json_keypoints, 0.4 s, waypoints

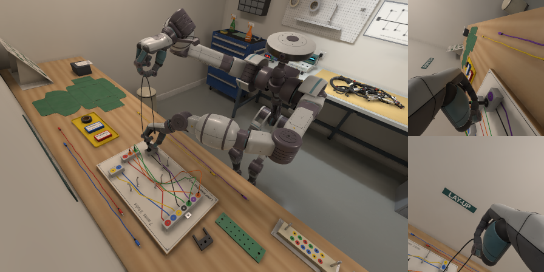R 857 -237 456, 42 0 -91, 91 1 42, 0, tips 24 51 134, 28 65 135, 9 56 79. L 874 -256 78, 61 -4 -79, 0 100 -5, 0, tips 24 -46 133, 27 -67 136, 9 -54 93. Base. Camera 1207 352 777, -59 -45 -67, -68 72 11
{"right": {"points": [806.2, -236.9, 564.5, 847.9, -237.3, 451.5, 866.1, -237.1, 460.0], "thumb": [24.1, 50.6, 133.6], "index": [28.0, 65.3, 135.5], "middle": [8.8, 55.8, 78.6]}, "left": {"points": [800.6, -251.3, 172.9, 873.9, -246.2, 77.5, 874.0, -266.1, 78.6], "thumb": [24.4, -46.3, 133.5], "index": [27.5, -66.7, 135.9], "middle": [8.6, -54.1, 93.0]}, "base": [0.0, 0.0, 0.000]}

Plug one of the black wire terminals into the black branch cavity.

{"right": {"points": [807.1, -236.9, 565.1, 847.9, -237.4, 451.9, 866.1, -237.4, 460.2], "thumb": [28.2, 72.4, 119.3], "index": [32.2, 45.9, 122.0], "middle": [8.8, 56.0, 78.4]}, "left": {"points": [800.4, -250.9, 172.7, 873.6, -245.4, 77.2, 873.7, -266.0, 78.3], "thumb": [26.3, -62.7, 124.4], "index": [30.6, -50.2, 125.4], "middle": [8.6, -53.6, 89.5]}, "base": [-0.1, 0.0, 0.000]}
